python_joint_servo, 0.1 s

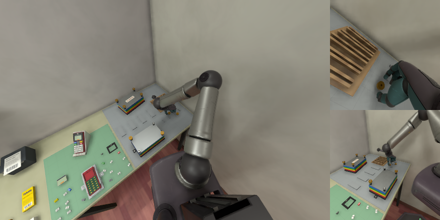R joints 31 64 47 104 80 -70 -42, 537 -62 879, -1 0 -100, 39 -92 -1, 24, tips 15 20 124, 15 74 125, 6 43 74, -10 40 66, -21 39 60. Torso joints 761. Base. Camera 14 132 1639, 58 -17 -80, -28 -96 0
arm.servo_j([0.549, 1.112, 0.826, 1.818, 1.395, -1.221, -0.727])
arm.gripper.move(0.024)
arm.move_thumb(0.015, 0.020, 0.124)
arm.move_index(0.015, 0.074, 0.125)
arm.move_middle(0.006, 0.043, 0.074)
arm.move_ring(-0.010, 0.040, 0.066)
arm.move_little(-0.021, 0.039, 0.060)
torso.move(0.761)
base.move(0.000, 0.000, 0.000)

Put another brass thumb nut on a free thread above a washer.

arm.servo_j([0.542, 1.131, 0.813, 1.810, 1.378, -1.215, -0.713])
arm.move_middle(0.006, 0.044, 0.074)
arm.move_ring(-0.010, 0.040, 0.065)
